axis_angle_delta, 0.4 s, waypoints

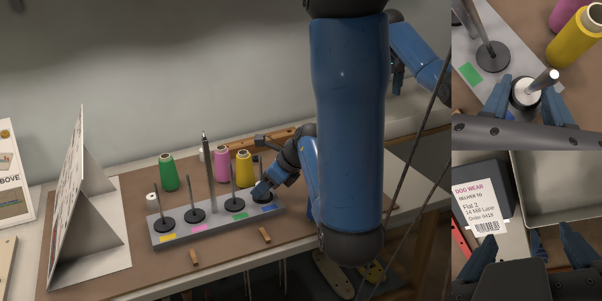R 577 -251 159, 0 0 -100, 0 -100 0, 94. L 402 238 65, 47 40 -79, 65 -76 0, 45. Base. Camera -410 529 694, 84 -21 -51, -30 -95 -10

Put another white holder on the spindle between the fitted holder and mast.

right position: 0.0 0.0 0.0
left position: 0.0 -0.1 -0.3; rotation: -0.69 -0.07 -0.72 0.2; gripper: 5.2
base: 0.0 0.0 0.0
